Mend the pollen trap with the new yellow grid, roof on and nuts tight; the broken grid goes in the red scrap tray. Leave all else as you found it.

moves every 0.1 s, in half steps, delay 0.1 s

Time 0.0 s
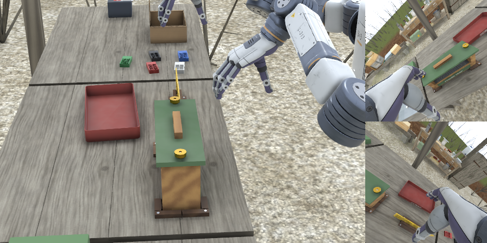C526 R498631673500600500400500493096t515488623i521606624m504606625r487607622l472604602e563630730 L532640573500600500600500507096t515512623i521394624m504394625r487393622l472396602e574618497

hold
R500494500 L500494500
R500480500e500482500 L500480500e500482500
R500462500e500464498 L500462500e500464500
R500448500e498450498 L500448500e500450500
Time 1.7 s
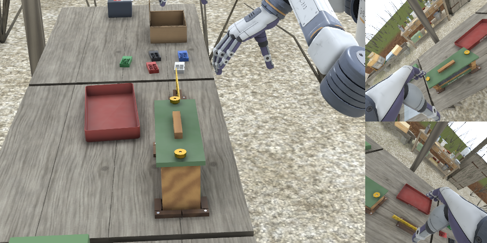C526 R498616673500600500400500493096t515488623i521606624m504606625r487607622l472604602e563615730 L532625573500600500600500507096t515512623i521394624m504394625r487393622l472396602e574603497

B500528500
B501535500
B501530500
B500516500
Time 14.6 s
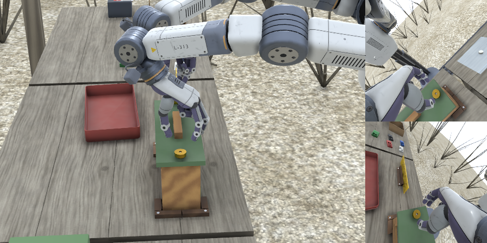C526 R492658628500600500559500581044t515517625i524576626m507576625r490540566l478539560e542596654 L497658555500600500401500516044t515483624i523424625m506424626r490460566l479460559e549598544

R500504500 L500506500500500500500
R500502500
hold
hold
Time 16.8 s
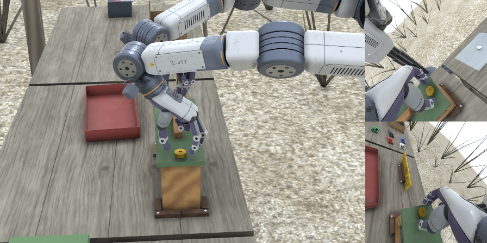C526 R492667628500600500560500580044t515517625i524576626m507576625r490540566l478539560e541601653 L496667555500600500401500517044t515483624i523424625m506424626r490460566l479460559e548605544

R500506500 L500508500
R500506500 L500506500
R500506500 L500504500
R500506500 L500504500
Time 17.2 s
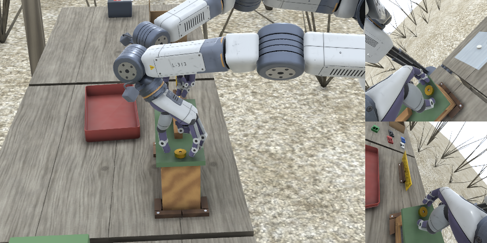C526 R492668628500600500560500580044t515517625i524576626m507576625r490540566l478539560e541602653 L496668555500600500401500517044t515483624i523424625m506424626r490460566l479460559e548607544

R500504500 L500506500
R500504500 L500506500
R500506500 L500504500
R500506500 L500504500
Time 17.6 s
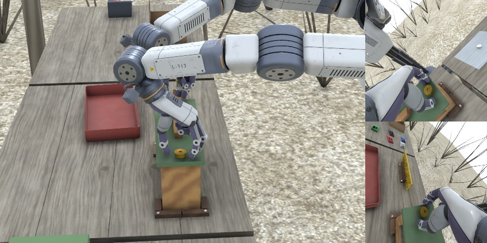C526 R492669628500600500560500580044t515517625i524576626m507576625r490540566l478539560e540602653 L496669555500600500401500517044t515483624i523424625m506424626r490460566l479460559e548607544

R500506500 L500504500
R500504500 L500506500
R500506500
R500500500 L500500500
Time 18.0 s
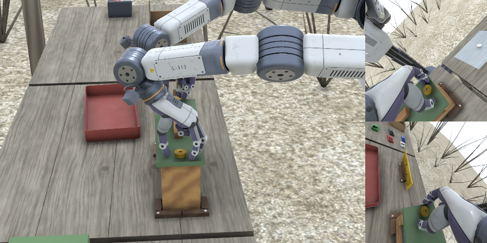C526 R492670628500600500560500580044t515517624i524576626m507576625r490540566l478539560e540603653 L496670555500600500401500517044t515483624i523424625m506424625r490460566l479460559e548608544

hold
hold
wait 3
R500498500t500507500i500493500m500494500 L498498500t500494500i500506500m500506500
Rt500513500i500487500m500488500 L498496500t500488500i500512500m500513500
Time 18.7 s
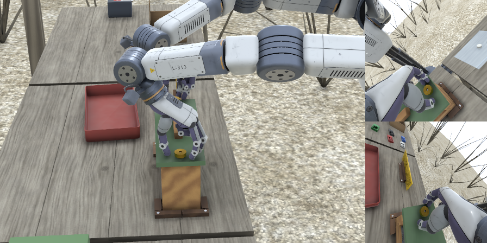C526 R492670628500600500560500580044t515517624i524576626m507576625r490540566l478539560e540603653 L496670555500600500401500517044t515483624i523424625m506424626r490460566l479460559e548608544

Ri500486499m500488500 Lt500488500i500512500m500513500
Rt500511500i500493499m500488500 Lt500489500i500511500m500511500
Rt500499500i500497500m500495500 Lt500497500i500501500m500503500
R500500500t500505498i499496499m500498499 Lt500497499i500504499m500504498r500500499
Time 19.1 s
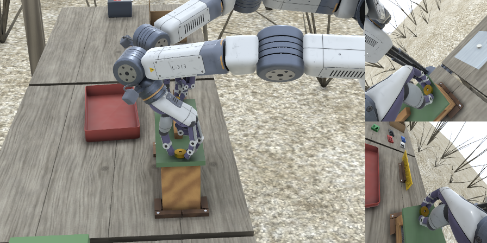C526 R492670628500600500560500580022t515527625i524564626m507564626r490540566l478539560e540603653 L496669555500600500401500517022t515472625i524435626m506435626r490460566l479460559e548608545

Rt501516495i499491498m499495497r500500497l501500498 Lt501486495i499509497m500508496r500500497l500500498
Rt502522493i498489497m499492496 Lt502475491i498514495m500513494
Rr500500497l501500497 Lt503473490i498515495m499514494r500500497l501500497
Ri498488496m500491496r500500497l501500497 Lt503473490i497516495m499515494r500500497
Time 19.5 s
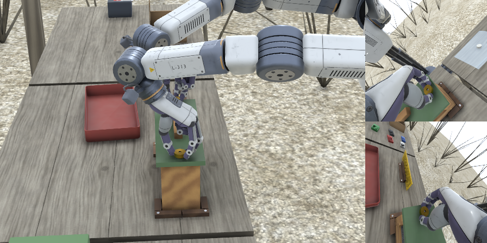C526 R492670628500600500560500580020t515529624i524563626m506563625r490540564l479539558e540603653 L496670555500600500401500517019t515470624i524436626m506437625r490460564l478460558e548608545

R500498500500498500500t503520494r500500497 L500500500500498500500m499514494r500500497l501499498
R500498500500488500500r500500497l500500498 L500500500500488500500r500500497l500500498e497502508
R500498500500476500500r500500497l500500498 L498498500500476500500r500500497l500500498
R500498500500460500500 L498498500500462500500e498508504
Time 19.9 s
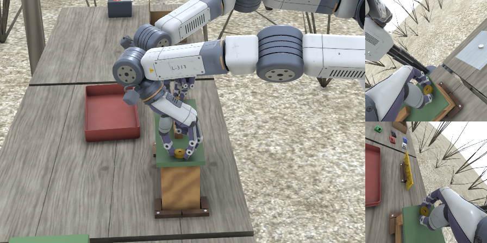C526 R492670628500600500556500583019t515529624i524563626m506563625r490540561l479539555e540603653 L496670555500600500401500512018t514470624i523437626m506438625r490460560l479460555e548608545

R500498498500448500500r500501497l500501498 L498500500500448500500i498516494r500499497l500499498
R500498498500430500500 L498500498500430500500e502504456
R500500498500414500500 L500500498502414500500e506496411
R500498498500398500500t501522493i498487496r499501499l500501498 L500500498502398500500r499499499l500499498e520488370
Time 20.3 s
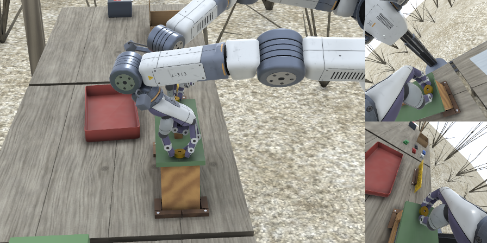C526 R492670628500600500520499598019t516529624i524563626m506563625r490541558l479540553e541598657 L496670555500600499403500474018t514470624i524437626m506438625r491459558l479459553e548609543

R500498498500388500500t501520494i498488496m499492497 L500500498500386500500e530492347
R500498500498380500500t501523492i498487495m499491496r500501499 L500500500500378500500e547504335
R500498500498378500500t502525491i498485495m500489496r500501499l500501499 L498498500500376502500t505473489r500499499
R500498500500378500500t503528489i497484494m500488495e531470594 L498498500500376502500
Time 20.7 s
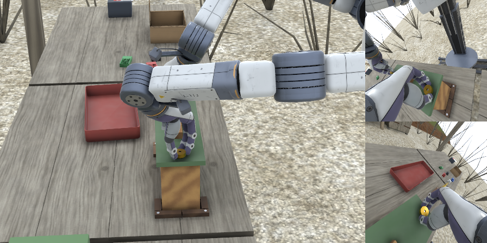C526 R492670628500600500457500590019t515529624i524563626m506563625r490541557l478541551e544589669 L496670555501600499438500421018t514470624i524437626m506438625r490459557l478458551e553608517

R502498498500380500500r500502499 L498498500502378502500
R502498498500382500500t502520494i498487496m499491497e534512609 L500498500502380502500e570456407
R502498498498386500500t502519494i498487496m500492497 L500498500502386502500
R500498500498398500500 L500498500500398502500e543420470
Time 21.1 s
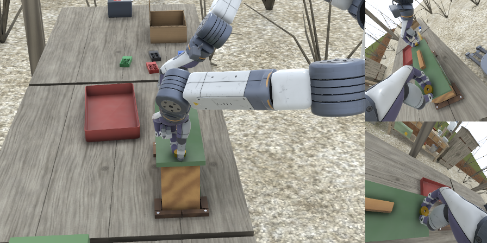C526 R492670628500600501403500524019t515529624i524563626m506563625r490543556l478542551e550586688 L495670555500600499523499403018t515470624i524437626m505438625r490458556l478458551e565604494

R500498500498410500500 L500498502500410502500
R500500498500418500500 L500500502500416502500m500511495r500499500
R500500500500430500500e517506531 L500500502502430500500
R500498500500442500500 L500498500500442500500e496406567
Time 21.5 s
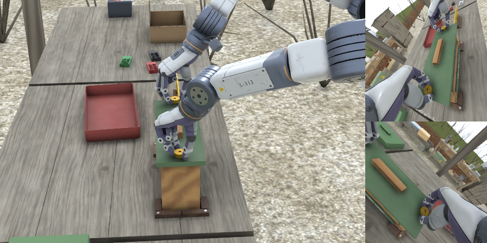C526 R492670628500600501406500465019t515529624i523563626m506563625r490543556l478542551e556590702 L496670555499600500574500432018t515471624i524437625m506439625r490458556l478458551e571587493

R500498500498452500500 L498498500500452500500e497444549
R500498498500456500500 L500500500500454500500e497470530
R500498498500456500500e502534518 L500500500500454500500e496486518
R500498498500452500500e500556522 L498500500500450500500e493500509
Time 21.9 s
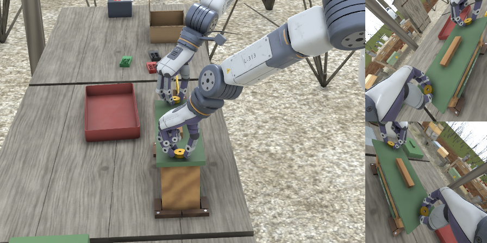C526 R492670628500600500420500440019t515529624i523563626m506563625r490543556l478542551e557592705 L496669555500600500590500456018t514470624i524437625m506438625r490457556l478458551e571575502

R500498500500442500500t502521493e498582522 L498500502500440500500e489522495
R500498500500430500500 L498498500500430500500e485542487
R500500500500422500500i499488496 L498498500500422500500t506473490e477554492
R500498500500410500500 L498498500500412500500e466560505
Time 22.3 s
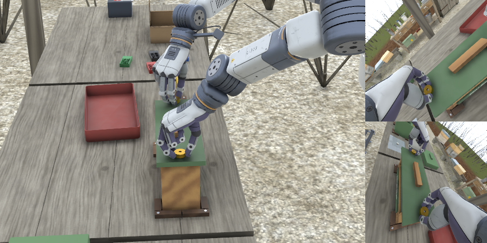C526 R492669628501600500453501412019t515529624i523563626m506563625r490543556l478542551e557605708 L496669555500600500600500498018t514471624i524437625m506438625r490457556l478458551e570577501

R500498500500402500500 L498498500500402500500
R500500500498390500500t502520494 L498498500500390500500
R500500500498384500500t502522493i497487496m499491496 L498498500498382498500
R502500500500378500500t502520494i497488496m499492497 L498498502498376498500
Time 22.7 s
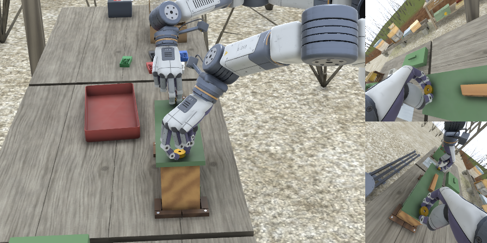C526 R492669628500600500507500400019t515529624i525563626m507563625r490543556l478542551e551614700 L496669555499600501586500551018t515471624i524437625m506439625r490457556l478458551e563585506

R500500500500376500500t502521493m499492496e451502366 L498498500500376498500e455526595
R500500500502376500500t502524492i498486495m500491496 L498498500500376500500
R500498500502378502500t503527490i498485494m500490495 L498498500500378500500
R502500500502394502500t503528489i498484494m500489495 L500500502500392498500
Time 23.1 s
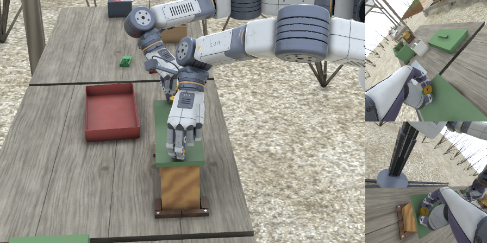C526 R492669628500600499583499444019t515529624i524563626m506562625r490543556l478542551e542616676 L495669555499600500513500599018t515471624i524437625m506438625r490457556l478458551e554590523

R502500500502412500500e493478402 L500498500500412498500
R502500500504428500500e498460420 L500498500500430498500e488528543
R500498500504436502500e504456433 L500498500502436500500
R498498502502436502500e507462449 L498498500502436500500
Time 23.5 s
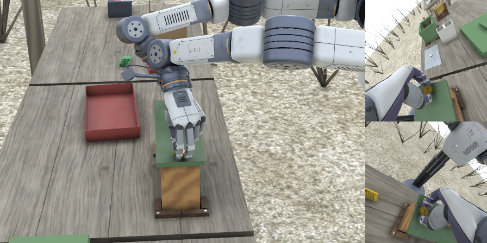C526 R492670627501600499600499497018t516529624i524562625m506561624r490543556l478542551e540613656 L496669555500600499458501591018t514471624i524437625m506438625r490457556l478458551e550598533

R498498502502438502500 L498498500502436500500
R498498502502456502500 L498498500502454498500
hold
R500498502502494502500
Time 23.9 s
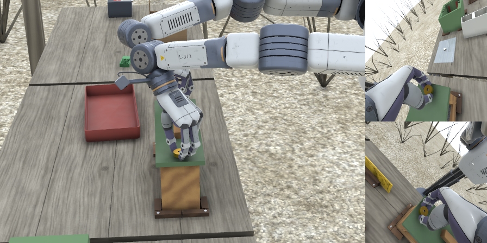C526 R492669627501600499595500531018t516529624i524563625m506561624r490543556l478542551e540608649 L495669555500600499429501570018t514471624i524437625m506438625r490457556l478458551e548603539

Rt501528489m500491496
hold
R498498502502502500500t500517495i498490497m500495498 Lt504483495i498510497m500507497
R498498502502506500500t500503500i500498500m500499500 L500498500502504500500t501497500i500502500m500501500
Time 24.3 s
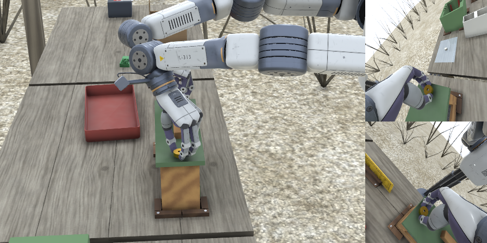C526 R492669627500600499595500532018t516529624i524563625m506561624r490543556l478542551e540607649 L495669555500600499428501570018t515471624i524437625m506438625r490457556l478458551e548604539

R500498502502514502500t501498500i500502500m500501500 L500498500502512500500t500502500i500498500m500498500
R500500500500526502500t501496500i500504500m500503500 L498500500502526500500t500503500i500496500m500496500e503480494
R500500500500542500500t500493499i500508499m500508499r500499501l500499501 L498500500500542500500t500507499i500492499m500491499r500501501l500501501
R498502500500562500500t500492499i499510499m500510499r500499502e497518532 L498500500500564500500t500508500i500491499m500490499r500502504
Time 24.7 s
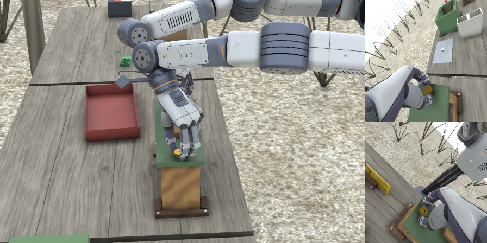C526 R492669627500600500598500521025t516526624i524566626m506565625r490543556l478542551e540608649 L495669555500600500437500578025t515473624i524434626m506434626r490457556l478458551e549602538

R498502502502584500500t499496500i499506500m500508500r500498506l501498505 L500500500500584498500t500505500i500494499m501492499r500501503l501502505
R498500502500604500500m500504501r500499504l501499504 L500500500502604498500i500498500m501497500r500501507l501501504
R500498502500618500500r500498507l501499506 L502500502502618498500
R502498502500626500500i500499500 L502500502502624500500m500502501l501502503e530468413
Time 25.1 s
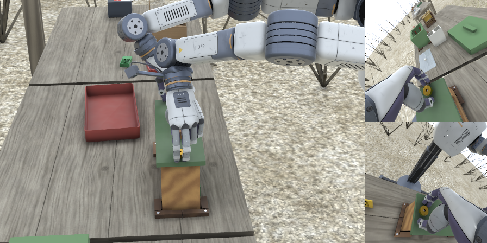C526 R492670628500600501593500464039t515520624i523574626m506573625r490541561l479540555e540610659 L495669555501600500490500600038t514480624i524427625m506426625r490459562l479460555e551595532

R502498500500628500500r500499504l500499504 L502500500500626500500r500500502l500501503
R502498500500628500500l500500502 L502500500502626500500r500500502e543476404
R500498498498624500500r500500501l500500501 L502498500502624500500
R500498500498626500500 L502500500502624500500l500500501e553490403
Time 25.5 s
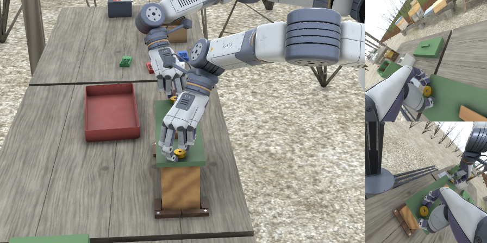C526 R492669628501600502536501407038t515520624i524573625m506573625r490540565l479539559e545606687 L495669555501600500567500574037t514480624i524427625m506427626r490459565l478461558e557589515

R502500500498622502500 L502500500500620500500
R502500500498610502500e542420542 L500500500500608500500e547508425
R502502498500598500500 L500502498502598500500
R500500498500582500500 L498502496502580500500
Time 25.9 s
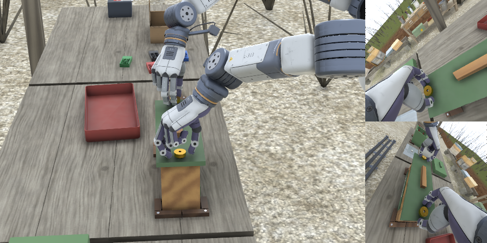C526 R492669628501600500460500408038t515520624i524573625m506573625r490540566l479539559e555596702 L496669555501600498600499506037t514480624i524427625m506427626r490459566l478461559e567589498

R502500498500564500500e512394441 L498502496502562500500e521508470
R500500502500550500500e509418445 L498502498502548500500
R500500504500544500500e505452463 L498500500502542500500
R500500502500542500500e502478482 L498500500500542500500
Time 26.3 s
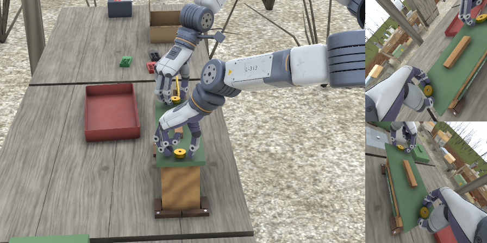C526 R492669628501600500427501432038t515520624i524573625m506573625r490540566l479539559e557577694 L495669555500600499594499465037t514480624i524427625m506427626r490459566l478461559e571590491

R500500500500544500500e501486486 L498500500500542500500
R500500500500550500500e499496490 L500500500500550500500e504544482
R500500498500560500500e492514501 L500500498500558500500
R498500498500568500500e487532509 L502502498500568500500
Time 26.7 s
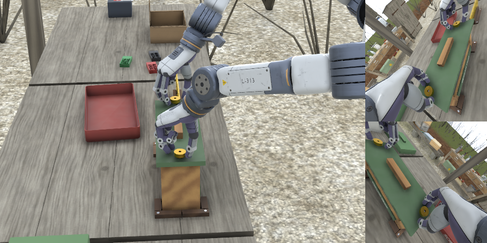C526 R492669628501600499410501457038t515520624i524573625m506573625r490540566l479539559e558574691 L495669555500600499579499439037t514480624i524427625m506427626r490459566l478461559e572594489

R496498498500574500500e478544506 L500500500500572500500
R498500500500582500500e472554497 L498500502502582500500
R498500500500590500500e464564485 L498500502502592500500
R500502502500602500500e460556460 L500500500500604500500
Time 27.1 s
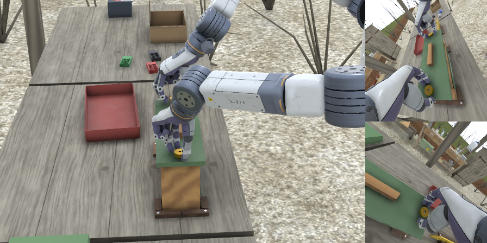C526 R492669627501600499400501506038t515520624i524573625m506573625r490540566l479539559e554581692 L495669555500600499541499409037t514480624i524427625m506427626r490459566l478461559e570605488

R500502502502614500500 L500500498500614500500
R500500500502622500500 L498500500500624500500
R500500498502624500500e466520397 L498502500500626500500e429518625
R500502500502626498500 L500502502500626500500
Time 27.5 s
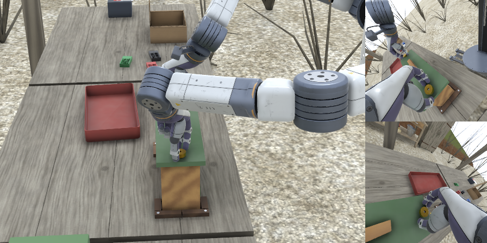C526 R492669628499600498424501565038t515520624i524573625m506573625r490540566l479539559e546589681 L495669555500600499477499403037t514480624i524427625m506427626r490459566l478461559e560614501

R500500500500628498500 L500500502498628500500
R502500500500610498500e483532423 L500498502498612500500
R502500500502580500500 L500498502498582500500e476492607
R502500500502556500500 L500498498498556500500
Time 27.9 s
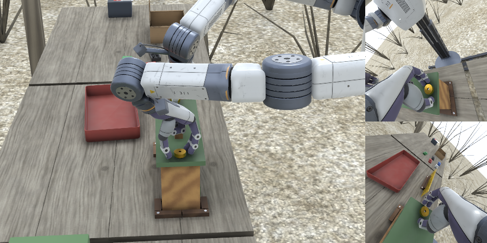C526 R492669628499600499501501600038t515520624i524573625m506573625r490540566l479539559e542596664 L495669555500600502411501455037t514480624i524427625m506427626r490459566l478461559e549616528

R502498500500544500500e499512484 L502498496496546502500e494472563
R500500500500542500500 L500500498496544502500
R498500502500542500500e501512486 L498498498498542502500e499472550
R498502500500542500500 L500500500500542500500
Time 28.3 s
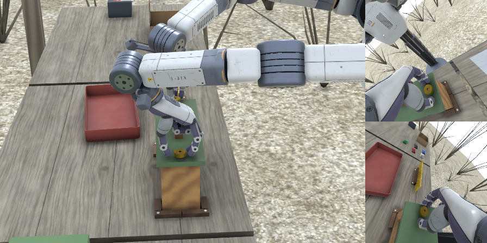C526 R492669628499600500532500595038t515520624i524573625m506573625r490540566l479539559e541598659 L495669555499600501401499485037t514480624i524427625m506427626r490459566l478461559e548612540

R500500498500540500500 L498498498498542500500
R500500498500538500500 L504502498500542500500
R500500500500530500500 L504502498500530500500e501490494
L502498498500516502500
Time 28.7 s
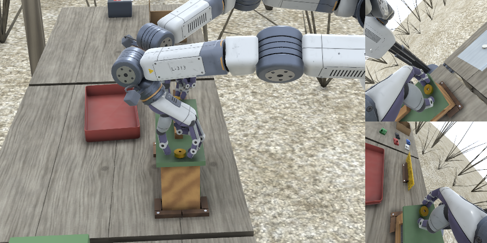C526 R492669628499600500556501583038t515520624i524573625m506573625r490540566l479539559e540602655 L496669555500600501401500512037t514480624i524427625m506427626r490459566l478461559e548609546

R500500500
R500498500500500500500 L498498500
hold
hold
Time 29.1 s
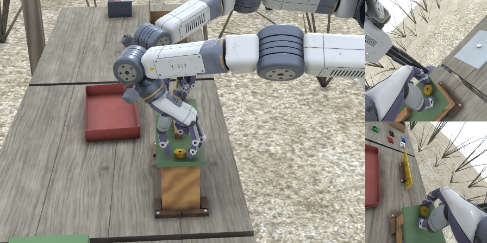C526 R492669628499600500559500580038t515520624i524573625m506573625r490540566l479539559e540603654 L496669555499600501401499516037t514480624i524427625m506427626r490459566l478461559e548607544

R500500500500496500500t500506500i500494500m500494500 L500500500500496498500t501495500i499505500m500507499
R498500500500490500500t500512500i500488500m500488500 L500500498500490498500t501489500i499511500m500513499
R498500500500478500500t500512500i500488500m500488500 L498500500500478498500t500489500i500511500e501510514
R498500500500464500500t500502500i500498500m500499500 L498500500500464500500t500491500i500507500m500505500
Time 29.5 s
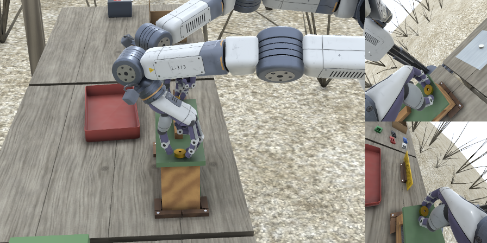C526 R492669628499600500556500583023t515527625i524565626m506566626r490540566l479539559e540603655 L496669555500600501401500512024t515473624i523434625m506435625r490459566l478461559e548608545

R500500500500442500500t500507497i499497498m500498498r500500499l500500499 L498500500500442500500t500499499i500501499m500501499
R500502500502422500500t501515495i499494497m500495497r500500497l501500497 L498504498500422500500t501492497i499504498m500505497r500500498l501499499
R498500500502400500500t501519494i499491497m500492497e512456547 L498504498500400498500t503486495i498507497m499508496r500500497l501499497e513496400
R498500500502386500500t501515496i499493498m500494498r500500497 L500502498500384498500t503485495i498508497e527494355
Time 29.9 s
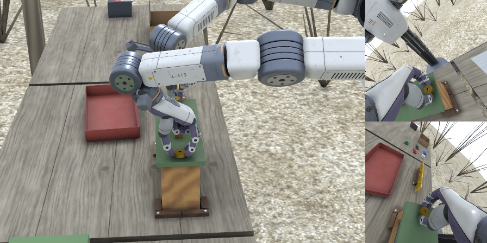C526 R492669628499600500518500598021t516529624i524565625m506565625r490540564l479539558e541598659 L495669555500600500404500472020t514470623i524435625m506436625r490459565l479461558e548609542

R500498500500378500500t501513496r500500497l500500498 L500500498502378500500t503485496i498509498m499508497r500500497e540506329
R498498500500376500500t501515496i499493498m500494498l500500498 L500498500502376502500t504484495i499508498r500500497l500500498
R498500502500374500500t501517495i499491498m500493498r500500497l500500498e529464594 L500496500502372502500l500500498
R500500502500374500500t501518494m500492497r500500497l501501498 L500498500502372500500r500500497l500499498
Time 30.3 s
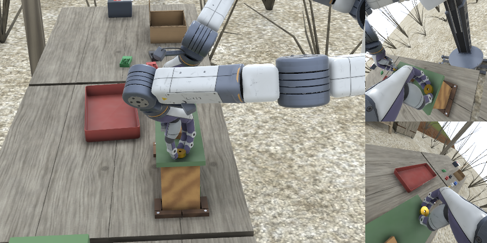C526 R492669628499600500442500581020t516529624i524564625m506564625r491540561l479539555e544590672 L495669555500600500453500412019t515470623i523435625m505438624r490459561l479460555e554609513

R500500500500374500500l500501498e538484603 L500498500502372500500
R500500500500378500500r499501498l500501498 L500498502502376500500r500499497l500499498
R500500500500390500500e538504587 L502498502502390502500
R500500500500404500500 L500500504502404502500e535416487
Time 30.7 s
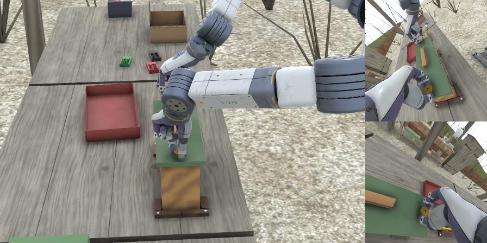C526 R492669628500600500401500513020t516530624i524564625m506564625r490540558l479541553e551587690 L495669554500600500534500406018t516470623i524435625m505438624r490459558l479459553e567602492

R500500500498416500500i498491497r500501499l500501499e526498546 L500500504502416500500t502484495m501506498r499499498l500499498
R500500500498432500500 L500500504500432500500
R500500500498446500500 L500500502500446500500
R500500500500456500500r500501499 L500500502498454500500e495426559
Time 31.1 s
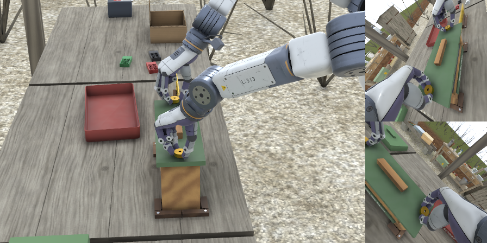C526 R492669628500600500408500461020t516530624i524564625m506564625r490541557l478541552e556587701 L495669555499600501576501435019t514471623i524436625m506438624r490458556l478458551e572585494

R498500500500458500500 L500500502498456500500e498454540
R500500500500458500500 L500500502500458500500e498478522
R498500498500454500500e502544524 L500500502500456500500e495490514
R500500498500446500500e499574530 L498502502498448498500e492510503
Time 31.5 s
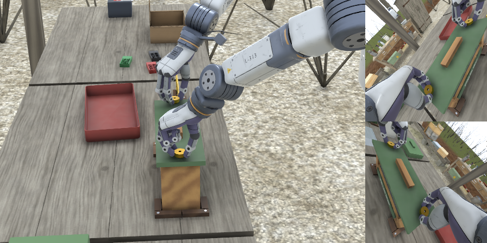C526 R492669628500600500422500437020t516529624i524564625m506564625r490542556l478542551e557589703 L496669554499600501592501460019t514471623i524436625m507438625r490458556l478458551e571575501

R500500500500436500500e497596528 L498500504498436500500e487530491
R500500500500432500500 L498500502498430500500e483544490
R500500500500424500500t500513497i499495499m500496499r500501499l500500499 L498500502500424502500t505483495r500499500e474552498
R500500500500412500500 L496500502498414500500e463562512
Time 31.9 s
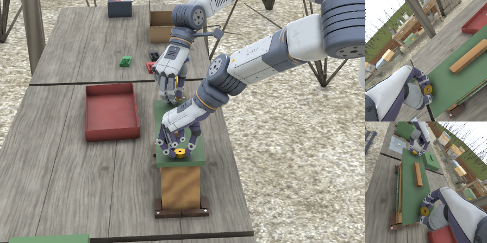C526 R492669628500600500454500411020t516529624i524563625m506564625r490542556l478542551e557604708 L496669555499600501600501500019t513471623i524437625m507438625r490458556l478458551e570579500

R500500500500400500500i499494498m500495498 L496500502498402500500e453558533
R498502500500390500500t500514496 L496500502498390498500
R498502498500380500500t500516495i499492497m500494497 L496500502500380498500
R500502498500374500500t501518494m500493497 L496500502498374498500e447520599
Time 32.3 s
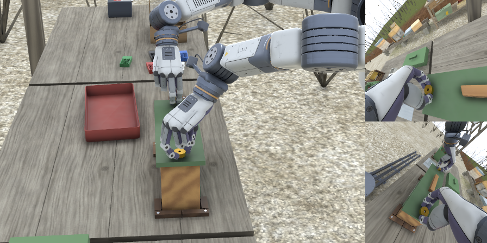C526 R492669628500600500518500402020t515529624i524564625m506564625r490543555l478542550e551613700 L496669555499600501579500561019t514471623i524436625m507438625r490457556l478458551e562588505

R500502498502372500500t501519494i499491497 L496500502498374498500t506483495m499506498
R500500498502372500500 L496500502498372498500
R500500498502378500500i498492498e472492348 L498500500498376498500e466544586
R502502498504396500500 L498500500498396498500e475534575
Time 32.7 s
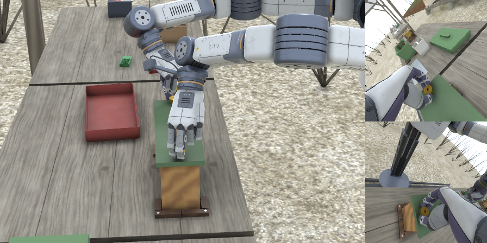C526 R492669628500600499585499447020t515529624i524563625m506564624r490543555l478542550e541616675 L496669555499600500508500600019t514471623i523436625m506438625r490457556l478458551e553594522

R502502498504418500500 L498500500498420498500
R500502498504432500500 L498500500500432500500
R498500498504436502500e504456433 L496500500500436500500e489528537
R498500498504436502500 L496500498500436498500
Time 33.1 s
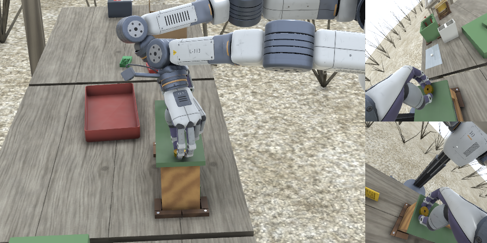C526 R492669628501600499600499499020t517529624i523564625m506563624r490543555l478542550e540614655 L496669555500600499455500589019t515470623i524435625m506437625r490457556l478458551e550600533

R498500500502440502500e503468468 L496500498500440498500
R498500500502460500500 L498502498500460498500
Rt498519494 L498500498500482500500
hold
